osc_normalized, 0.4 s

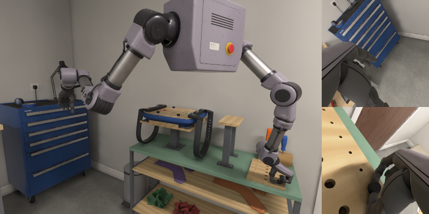R -178 -448 716, 0 0 -100, -62 -78 0, 10, tips 15 27 109, 22 61 110, 5 44 69, -12 41 61, -27 38 56. L 592 424 1066, 0 0 -100, -100 0 0, 96, tips 15 12 123, 26 -105 124, 5 -106 125, -16 -106 122, -40 -102 103. Base. Camera -519 555 1263, 81 -55 -17, -56 -83 2

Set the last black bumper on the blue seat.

[0.037, -0.024, 0.305, -0.093, 0.021, -0.006, 1.00, 0.000, 0.000, 0.000, 0.000, 0.000, 0.000, 0.000, 0.000, 0.000, 0.000, 0.000, 0.000, 0.000, 0.000, 0.000, 0.000, 0.000, 0.000, 0.000, 0.000, 0.000, -1.00, 0.000, 0.000, 0.000, 0.000, 0.000, 0.000, 0.000, 0.000, 0.000, 0.000, 0.000, 0.000, 0.000, 0.000, 0.000, 0.000, 0.000, 0.000]
